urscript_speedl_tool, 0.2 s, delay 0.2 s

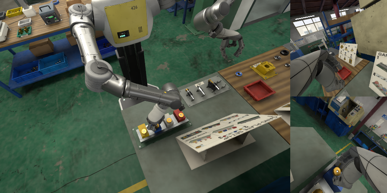R 1 771 302, 0 100 -1, -75 -1 -66, 33, tips 15 26 134, 25 75 135, 7 75 135, -11 43 71. L 390 521 564, 25 93 -28, -97 24 -7, 33, tips 15 -26 134, 26 -75 135, 7 -75 135, -11 -43 71. Base. Camera 880, -7 84 54, 100 9 0

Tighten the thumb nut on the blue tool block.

speedl(in_tool([0.000, 0.000, 0.000, -0.01, -0.01, -2.03]), a=5) # right
rq_move(176) # right
set_thumb([0.000, 0.000, 0.000]) # right
set_index([0.000, 0.000, 0.000]) # right
set_middle([0.000, 0.000, 0.000]) # right
set_ring([0.000, 0.000, 0.000]) # right
speedl(in_tool([0.000, 0.000, 0.000, 0.00, 0.00, 0.00]), a=5) # left
rq_move(174) # left
set_thumb([0.000, 0.000, 0.000]) # left
set_index([0.000, 0.000, 0.000]) # left
set_middle([0.000, 0.000, 0.000]) # left
set_ring([0.000, 0.000, 0.000]) # left
set_base([0.000, 0.000, 0.00])
